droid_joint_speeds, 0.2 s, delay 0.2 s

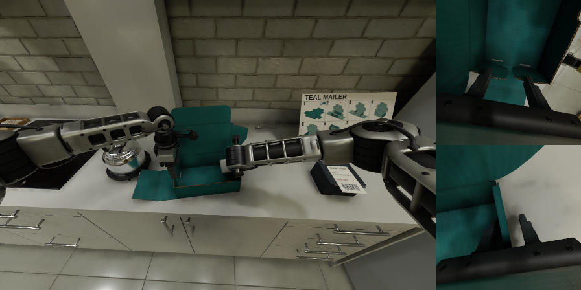R joints 80 20 -110 93 -135 70 79, 517 -76 851, 52 -10 -85, 12 -97 19, 40. L joints 77 37 -88 92 -101 84 -29, 473 159 905, 1 0 -100, -100 -9 -1, 61. Torso joints 444. Base. Head 0 41. Camera 121 0 1325, 75 0 -66, 0 -100 0

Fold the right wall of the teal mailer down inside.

[0.00, 0.01, 0.02, 0.00, 0.03, -0.01, -0.04, 0.63, 0.00, 0.00, 0.00, 0.00, 0.00, 0.00, 0.00, 0.43, 0.002, 0.000, 0.000, 0.00, 0.00, 0.00]
